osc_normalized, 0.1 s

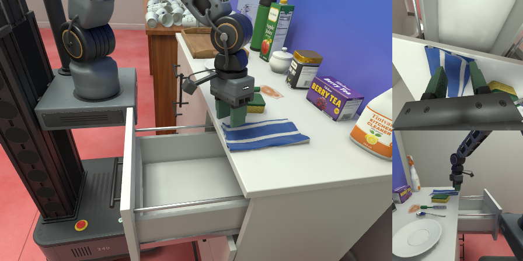R 412 -313 848, 10 -14 -99, -33 93 -17, 44. Camera 219 -758 1158, 19 78 -60, 98 -19 7

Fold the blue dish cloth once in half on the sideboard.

[-0.009, 0.014, -0.003, -0.056, -0.021, 0.126, 0.24]
